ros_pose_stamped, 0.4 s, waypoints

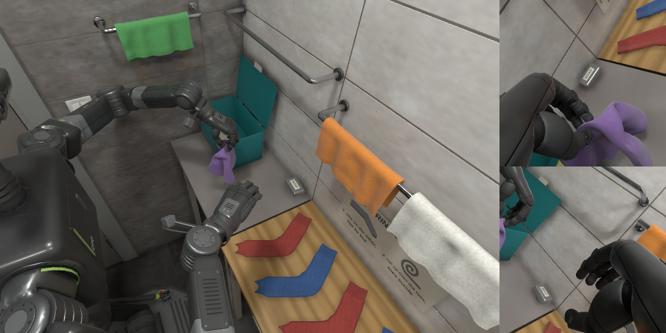R 426 -69 1145, 45 35 -82, 65 51 57, 41, tips 14 19 124, 21 75 126, 4 75 126, -13 76 122, -28 77 109. L 498 218 1075, 0 1 -100, -86 52 0, 4, tips 11 -39 123, 21 -58 126, 4 -57 124, -13 -52 121, -27 -54 109. Base. Camera 250 -476 1755, 30 61 -73, 90 -44 0
right_pose: {position: {x: 0.4258, y: -0.0695, z: 1.1450}, orientation: {x: 0.418, y: 0.858, z: 0.268, w: 0.131}}
right_gripper: {position: 0.0408}
right_thumb: {thumb_x: 0.0145, thumb_y: 0.0191, thumb_z: 0.1244}
right_index: {index_x: 0.0211, index_y: 0.0749, index_z: 0.1255}
right_middle: {middle_x: 0.0036, middle_y: 0.0749, middle_z: 0.1255}
right_ring: {ring_x: -0.0126, ring_y: 0.0755, ring_z: 0.1217}
right_little: {little_x: -0.0276, little_y: 0.0775, little_z: 0.1093}
left_pose: {position: {x: 0.4983, y: 0.2179, z: 1.0755}, orientation: {x: -0.492, y: 0.871, z: 0.002, w: 0.002}}
left_gripper: {position: 0.0035}
left_thumb: {thumb_x: 0.0112, thumb_y: -0.0392, thumb_z: 0.1230}
left_index: {index_x: 0.0210, index_y: -0.0580, index_z: 0.1257}
left_middle: {middle_x: 0.0042, middle_y: -0.0574, middle_z: 0.1245}
left_ring: {ring_x: -0.0129, ring_y: -0.0521, ring_z: 0.1214}
left_little: {little_x: -0.0270, little_y: -0.0542, little_z: 0.1093}
base: {forward: 0.0000, left: 0.0000, turn_left: 0.000}

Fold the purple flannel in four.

right_pose: {position: {x: 0.4255, y: -0.0696, z: 1.1451}, orientation: {x: 0.419, y: 0.858, z: 0.268, w: 0.131}}
right_gripper: {position: 0.0410}
right_thumb: {thumb_x: 0.0146, thumb_y: 0.0189, thumb_z: 0.1245}
right_index: {index_x: 0.0211, index_y: 0.0750, index_z: 0.1255}
right_ring: {ring_x: -0.0126, ring_y: 0.0756, ring_z: 0.1217}
right_little: {little_x: -0.0275, little_y: 0.0779, little_z: 0.1093}
left_pose: {position: {x: 0.4782, y: 0.2569, z: 1.0786}, orientation: {x: -0.605, y: 0.796, z: 0.001, w: 0.002}}
left_gripper: {position: 0.0000}
left_thumb: {thumb_x: 0.0170, thumb_y: -0.0562, thumb_z: 0.1170}
left_index: {index_x: 0.0201, index_y: -0.0456, index_z: 0.1209}
left_middle: {middle_x: 0.0044, middle_y: -0.0536, middle_z: 0.1234}
left_ring: {ring_x: -0.0129, ring_y: -0.0527, ring_z: 0.1214}
